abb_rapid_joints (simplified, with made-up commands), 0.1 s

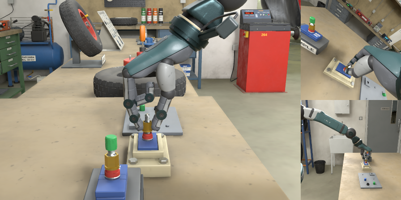R joints 17 16 102 24 8, 621 -147 65, 5 8 -100, 92 -39 1, 1, tips 14 36 124, 16 59 125, 7 45 63. Torso joints 486. Camera 787 335 240, -32 -91 -26, -94 34 -1
MoveAbsJ [16.6,16.2,102.2,23.6,8.3], v10, fine, tool0;
g_MoveTo 1.1;
Set_thumb [13.9,35.6,124.3];
Set_index [15.7,58.5,125.3];
Set_middle [6.6,44.8,63.0];
Set_torso [486.3];

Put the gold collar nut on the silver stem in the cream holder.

MoveAbsJ [17.7,14.0,108.2,16.1,30.5], v300, fine, tool0;
g_MoveTo 0.0;
Set_thumb [17.1,45.5,121.4];
Set_index [17.4,49.3,122.2];
Set_middle [6.6,44.9,63.0];
